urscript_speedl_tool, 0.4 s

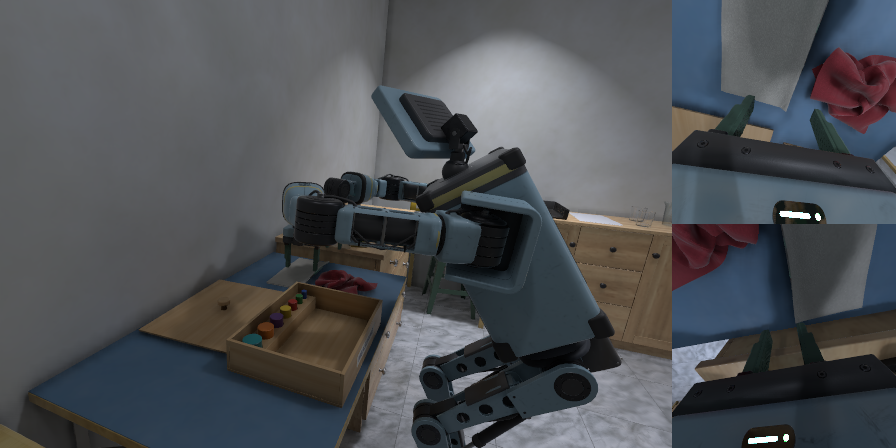R 12 378 1160, 0 100 1, -95 -1 31, 36. L -87 391 981, -1 100 1, 97 1 -23, 79. Base. Camera 462, 1 25 97, 100 -5 0

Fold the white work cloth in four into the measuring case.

speedl(in_tool([0.004, -0.199, -0.069, 0.00, 0.00, 0.00]), a=5) # right
rq_move(172) # right
speedl(in_tool([0.040, -0.010, -0.015, 0.00, -0.01, -0.68]), a=5) # left
rq_move(70) # left
set_base([0.000, 0.000, 0.000])
